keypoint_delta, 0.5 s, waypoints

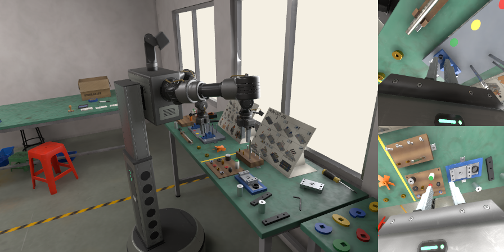R 266 593 1297, 0 100 0, 35 0 -94, 41. L 52 737 1763, 2 100 1, 54 -2 84, 16. Base. Camera 810, -3 36 93, 100 7 0

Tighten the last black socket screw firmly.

R500500500 L500508500478501505523500494 B500500500
